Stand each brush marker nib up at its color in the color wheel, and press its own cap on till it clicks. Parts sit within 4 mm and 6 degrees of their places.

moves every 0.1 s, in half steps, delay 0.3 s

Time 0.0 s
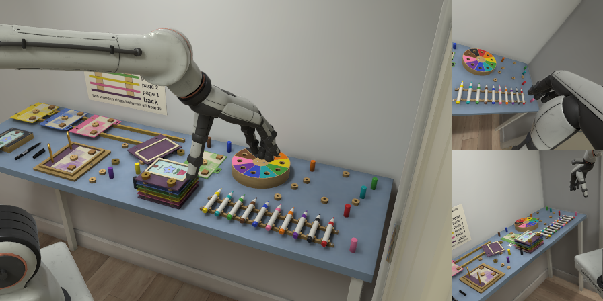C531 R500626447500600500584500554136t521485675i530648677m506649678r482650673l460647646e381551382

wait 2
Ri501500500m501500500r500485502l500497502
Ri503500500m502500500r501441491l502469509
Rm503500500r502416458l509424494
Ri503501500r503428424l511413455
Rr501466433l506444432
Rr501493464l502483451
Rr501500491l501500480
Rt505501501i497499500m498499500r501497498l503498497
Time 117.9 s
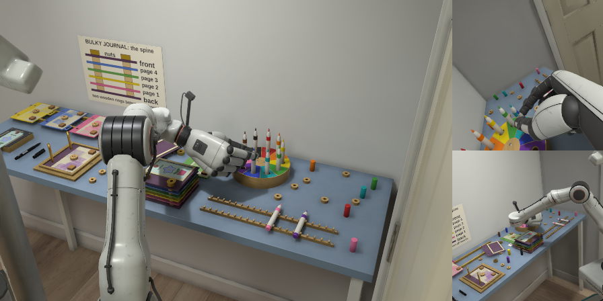C531 R516678534579548539544499410000t530554677i531582677m508557590r486554584l469553578e450613442

hold
Rt502498499i500502500
Rt504498499
Rt505498499i499502500
Rt504496499i499502500
Rt499494501i500502500
Rt495495501i500501500
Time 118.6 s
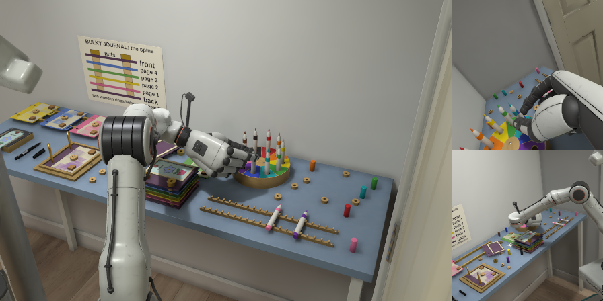C531 R516679534579548539544499410000t533553677i531584677m508557590r486554584l469553578e450613442

Rt494498501i500499500
Ri499498500
Rt498500500
Rt499500500
hold
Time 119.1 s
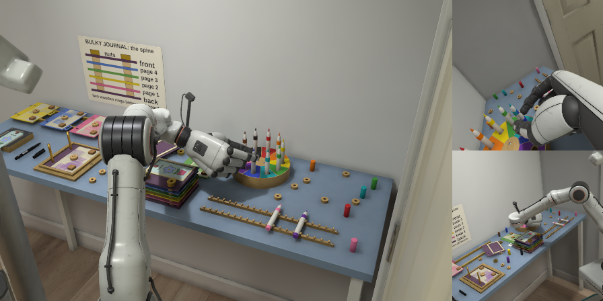C531 R516679534579548539544499410002t530547677i530585677m508557590r486554584l469553578e450613442

hold
R500484498
R502466496
R504448492494498506500
R508444486488494512500
R514456476482492518500
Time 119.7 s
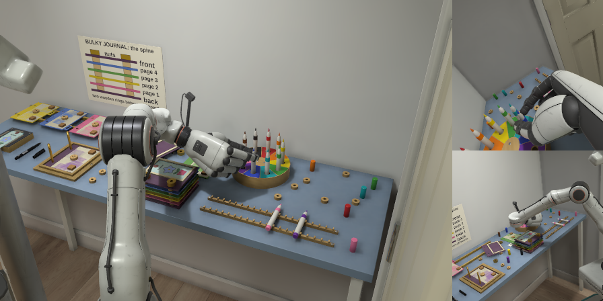C531 R516678534579548539544499410002t529548677i529584677m508557590r486554584l469553578e450613442

R518478468478490522500
R520492466476490524500
R522498466474490524500
R520502470474488522500
R520504472476488522500
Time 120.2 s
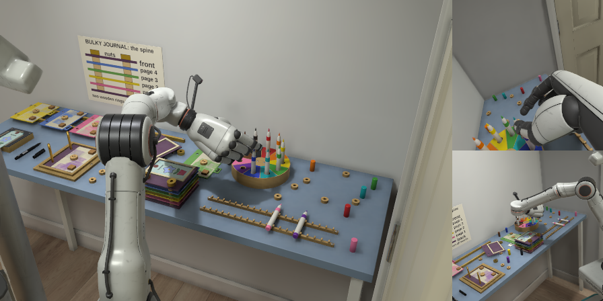C531 R518668529570562536550494414002t529548677i529583677m508557590r486554584l469553578e452607433

R518506472476490524500
R518504474476490524500
R518504476476490524500
R518508476476490524500
R518508478474490522500
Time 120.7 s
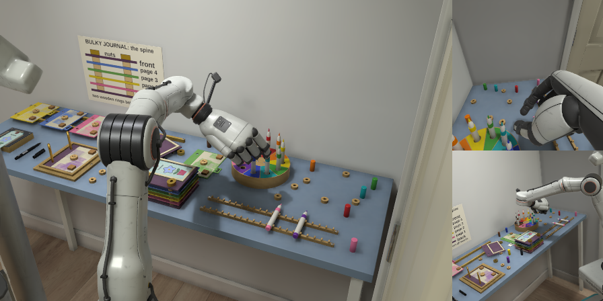C531 R523670521550583525561487422002t529548677i529583677m508557590r486554584l469553578e455605427

R518508478474490522500
R518508478476490524500
R518512478476488524500
R518512478476488522500
R516510478476490522500
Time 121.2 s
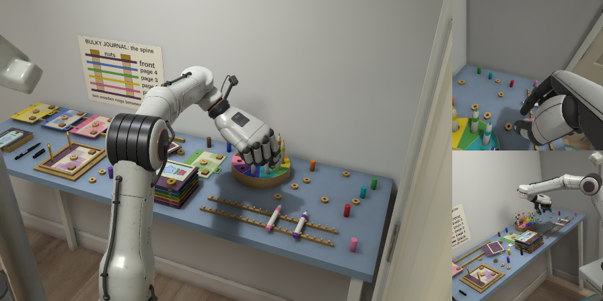C531 R526673515528596508572484432002t529548677i529583677m508557590r486554584l469553578e459605428

R518512478476490522500
R518514478474488524500
R518516476474488524500
R518518476476490524500
R518520476476490522500
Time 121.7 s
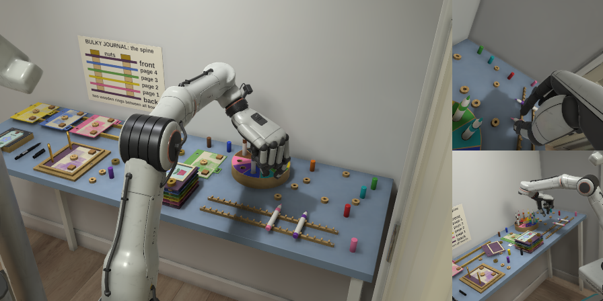C531 R530677508506599487581488443002t529548677i529583677m508557590r486554584l469553578e464608432

R518522476476488522500
R516526476476488522500
R516530478478490520500
R510528484484494514500
R504522492490496508500
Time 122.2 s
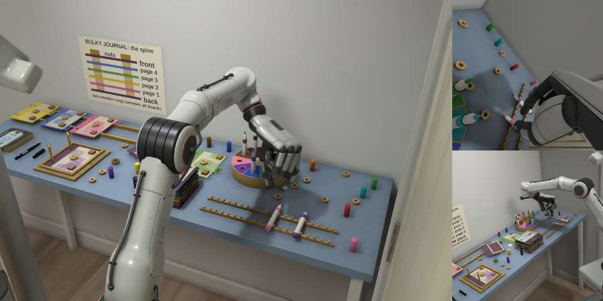C531 R534682501487592464589495455002t529548677i529583677m508557590r486554584l469553578e471614439

R500510496
R500502498
R500498498
hold
hold
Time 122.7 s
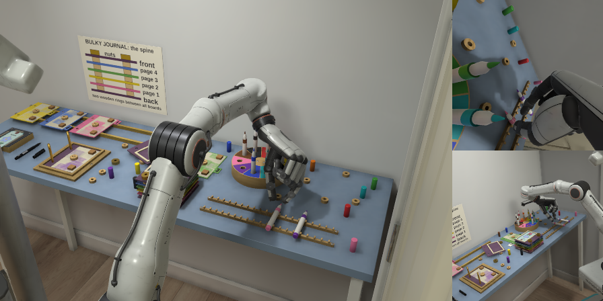C531 R535689497479585451592500460002t529548677i529583677m508557590r486554584l469553578e475618444

hold
R500506498
R502516498
R502528500
R502534500
R500528498
R500518498
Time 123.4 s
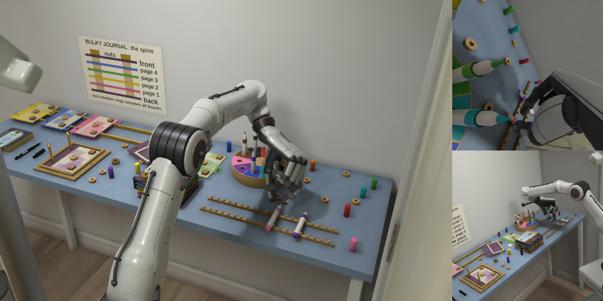C531 R536690498479585452592500460002t529548677i529583677m508557590r486554584l469553578e475619444

R500506498
hold
hold
Rt499504500i501495499
Ri501495498
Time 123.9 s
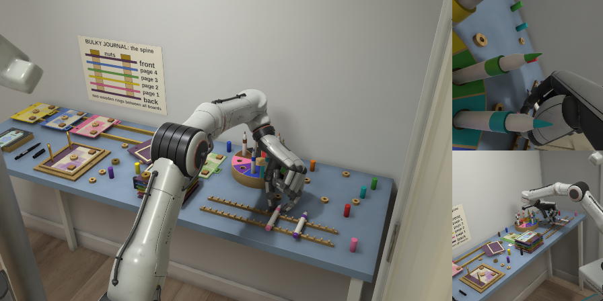C531 R536697498479585451592500460002t529548677i529583677m508557590r486554584l469553578e475620445

Rt499504500i501495498
Rt500505499i500495498
Rt501506499
Rt502507499i499495498
hold
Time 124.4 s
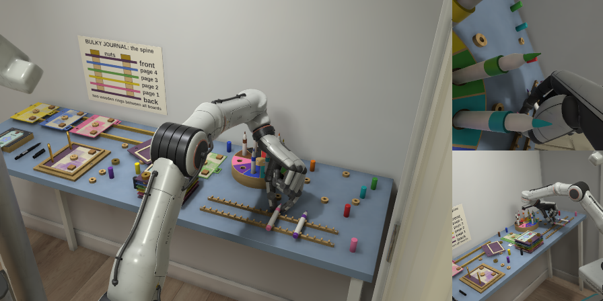C531 R536697498479585451592500460000t528550677i531580676m508557590r486554584l469553578e475620445

Rt502508498
Rt502509497
hold
hold
R500488496
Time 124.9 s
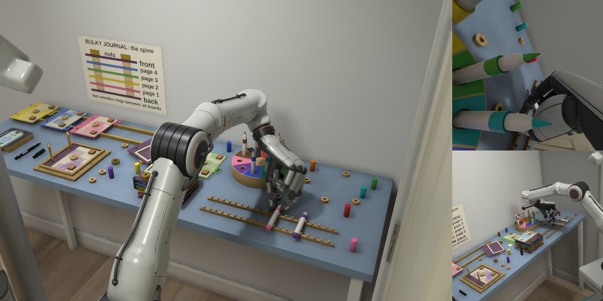C531 R536697498479585452592500460000t529552678i530579676m508557590r486554584l469553578e475620445

R500472496502502500500
R496450498508504496500
R492436500516504490500
R482430504524504484500
R472434508528506482500
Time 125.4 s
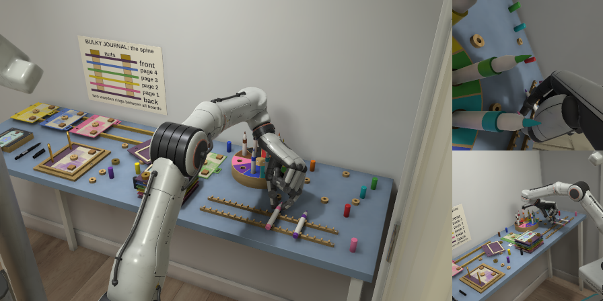C531 R536694498479585452591500459000t530553677i530580676m508557590r486554584l469553578e475619445

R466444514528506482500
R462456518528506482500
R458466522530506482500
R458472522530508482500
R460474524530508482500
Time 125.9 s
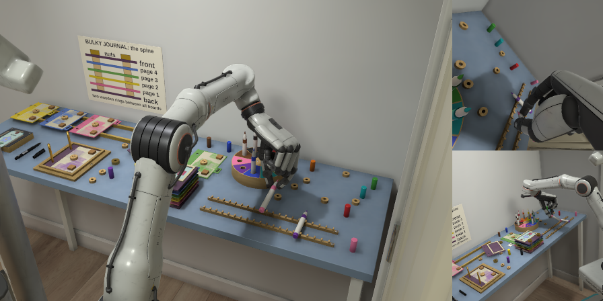C531 R531678501490596472589496455000t530553677i530580676m508557590r486554584l469553578e467609433

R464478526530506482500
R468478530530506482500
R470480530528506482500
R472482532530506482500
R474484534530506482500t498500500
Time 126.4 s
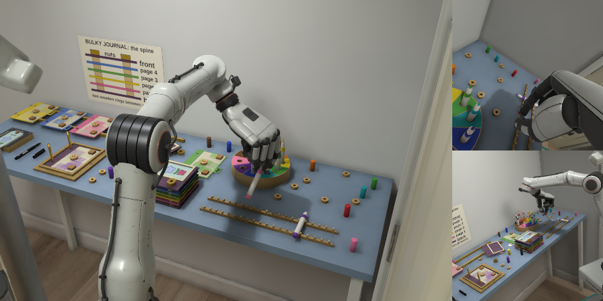C531 R521671510507600500585494448000t530553677i530580676m508557590r486554584l469553578e459603423

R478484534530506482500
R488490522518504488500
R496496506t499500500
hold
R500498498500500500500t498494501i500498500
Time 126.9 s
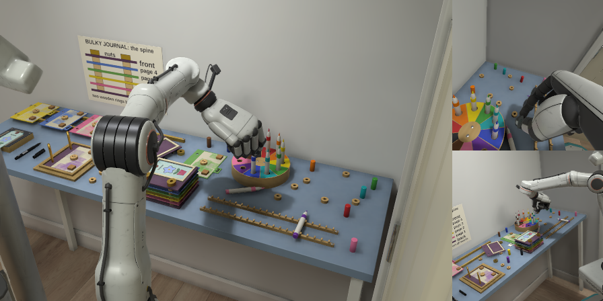C531 R515666521525593525581494441000t530557676i530576674m508557590r486554584l469553578e455601418

Rt500494501i500505502
Rt500494501
Rt500495501
Ri500503501
hold
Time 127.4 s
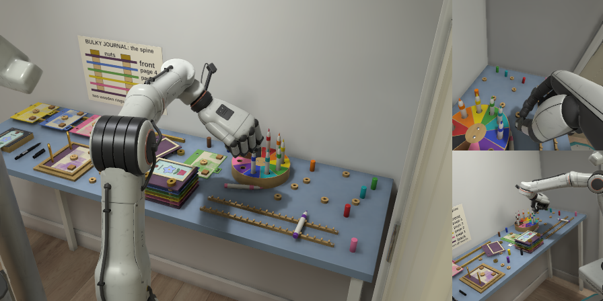C531 R514666522527592527580494440000t528552677i530576675m508557590r486554584l469553578e454601418

Rt500499500
hold
Ri500501500
Ri500501501
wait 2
Ri500501500
hold
R498498498502504500500
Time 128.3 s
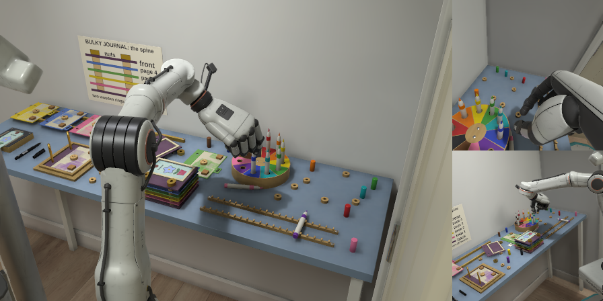C531 R514666522527592527580494441001t529548677i530583678m508557590r486554584l469553578e454601418

R492498500502508500500
R484506504504516500500
R478516506508526502500
R478524508510532502500
R480526506508532502500
R480526506508534502500
R482524506510534504500
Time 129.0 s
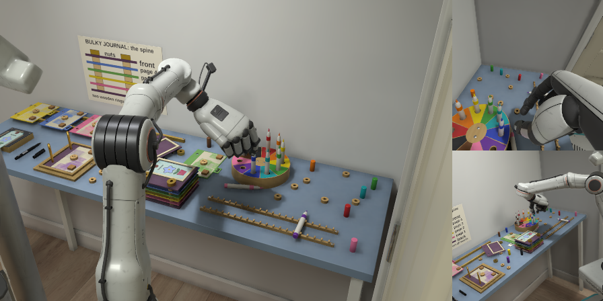C531 R511668523530591527572497431002t529548677i530584678m508557590r486554584l469553578e454603423

R482524506510534504500
R484522506510534502500
R482524506510534502500
R482526506510532504500
R482528506508532504500
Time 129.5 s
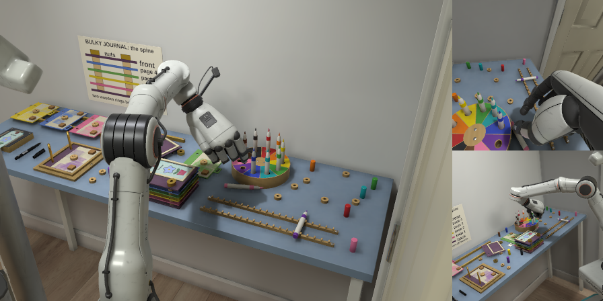C531 R506675525537590524547505412002t529548677i530584678m508557590r486554584l469553578e454608434

R482528506508532504500
R486524504508524502500
R492518502506516502500
R494510500
hold
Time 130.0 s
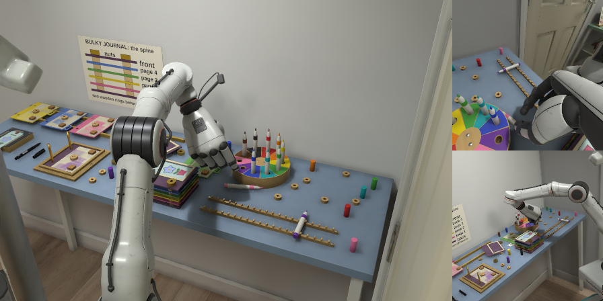C531 R501682527542589519517513402002t529548677i530584678m508557590r486554584l469553578e455615444

R500498498500500500500
hold
R500498496
hold
hold
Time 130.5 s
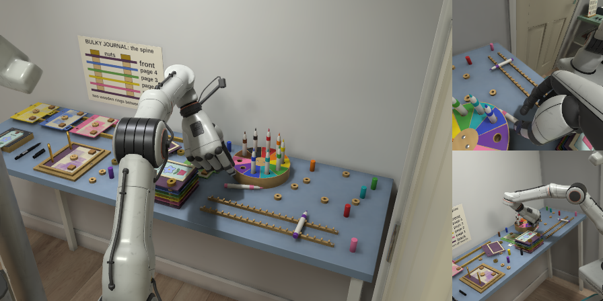C531 R500685528543589518509515402002t529548677i530584678m508557590r486554584l469553578e456616446

Rt500497500i500506502m500500501
R500498498t498481503i499524505m500501504r500500501
Rt495459502i495542503m501501507r500500502l501501502
Rt494447499i494554497m501502510r500502507l501501504
Rt495459496i493541494m501501508
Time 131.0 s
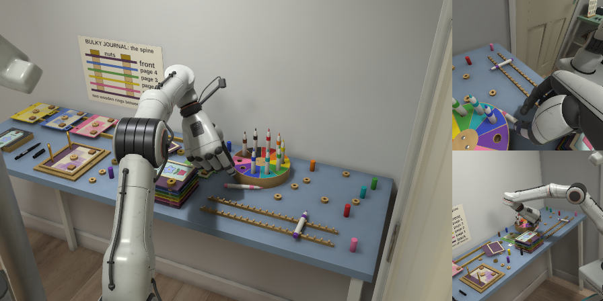C531 R500685528543589518509515402003t529547678i530585678m508557591r486554584l469553578e456616446

Rt497474495m500503507r500501504
Rm500503505r500501502l501500502
Rr500501502l500501502
Rt500504501i500499500r500502504l500501503
Rt500511501i499494502
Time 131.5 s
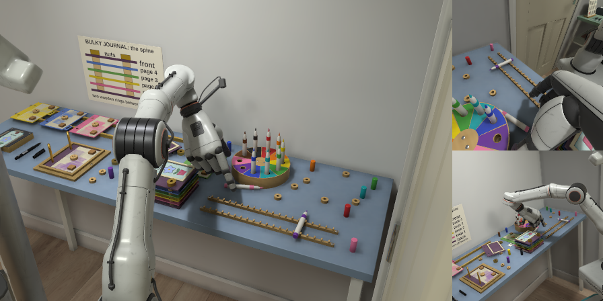C531 R500685528543589518509515402092t522490677i522647677m509559602r486555590l470554582e456616446

R500500498500500502500t500515501i499489502
R500502498t500512500i500485501
R500504498500500504500t500511500i500488500
Rt500512500i500491499
R500502498500500502500t500514500i500490500
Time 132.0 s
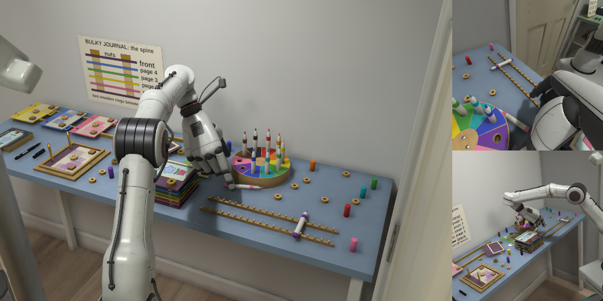C531 R500685528542589518509515402085t521496677i521642678m509562605r486557594l470555585e456616446

R500502498500500502500t500512500i500488500
R500502498t500510499i500487500
R500502498498500502500t500509494i500488495
R500502498498502504500t500509487i500488487
R502502498t501508485i502488479
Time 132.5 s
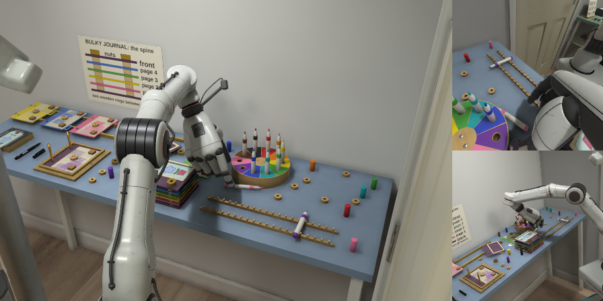C531 R500687528540590517509515402056t521515677i521622678m509562605r486557594l470555585e456617447

R502504496500500502500t500503491i502489484
R500504496t501505490i502490492
R500502498500500502500t502509493i502490499
R500502498t502513494i501494500
R500502498498500504500i500495500
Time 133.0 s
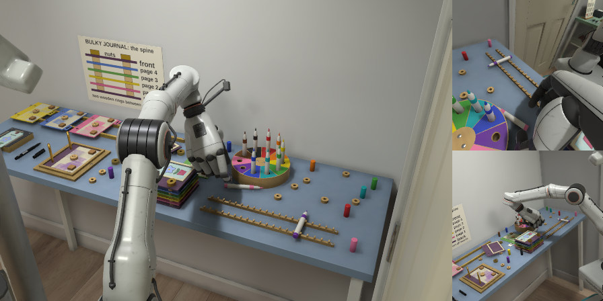C531 R500688528538591516508514401032t522528662i523601658m509562605r486557594l470555585e457618448

R500502498
R500502498500500502500
R500502496500500502500i500499499
R500502496t500497500i500498499
R500502498500500502500t500501499i501495498m500500498r500500498l501501498
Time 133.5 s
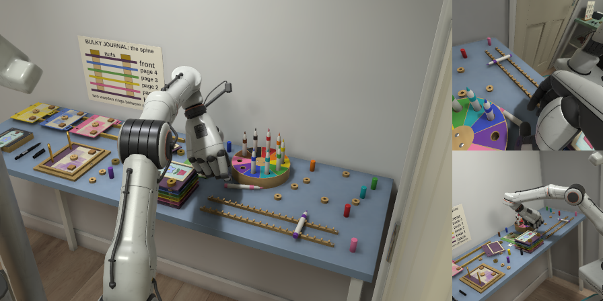C531 R500689528536592515508513401014t524541655i524591657m509562605r486557594l470555585e457618448

R500502498500500504500t500501500i500499500m500500501r499500500l501500500
R500502498i500501500m500500501
R500502498498502502500r500500501l500500501
R500502498
R500502498500500502500
